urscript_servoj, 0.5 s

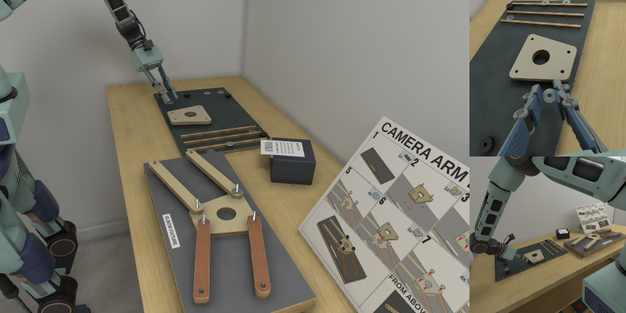R joints -38 56 13 88 -58 68 -35, 509 237 67, 36 -59 -72, -86 -51 -1, 22. Torso joints 439. Base. Camera 302 -897 541, 33 78 -53, 93 -36 5
servoj([-0.6631, 0.9853, 0.2207, 1.5279, -1.0200, 1.1906, -0.6112])
rq_move(214)
set_torso([0.439])
set_base([0.000, 0.000, 0.0000])

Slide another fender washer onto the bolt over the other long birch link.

servoj([-0.4858, 0.7333, 0.2375, 1.7713, -0.9492, 1.0814, -0.6885])
rq_move(220)
set_base([0.000, 0.000, -0.0004])
